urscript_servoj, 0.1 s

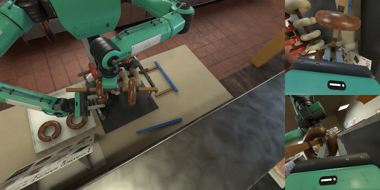R joints 70 57 -99 108 58 43 29, 586 -125 308, 40 84 35, 91 -32 -27, 32. L joints 98 10 -86 86 97 -95 143, 571 -59 342, 0 0 -100, 91 -40 0, 13. Torso joints 682. Base. Camera 885 -121 864, -39 27 -88, 45 89 7
servoj([1.2133, 0.9875, -1.7341, 1.8829, 1.0116, 0.7472, 0.4999]) # right
rq_move(180) # right
servoj([1.7025, 0.1667, -1.5064, 1.5049, 1.6909, -1.6662, 2.5032]) # left
rq_move(225) # left
set_torso([0.682])
set_base([0.000, 0.000, 0.0000])

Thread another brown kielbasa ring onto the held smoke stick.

servoj([1.2146, 0.9505, -1.7468, 1.8626, 1.0398, 0.7499, 0.4703]) # right
rq_move(202) # right
servoj([1.7049, 0.1649, -1.5076, 1.5050, 1.6901, -1.6692, 2.5047]) # left
rq_move(255) # left
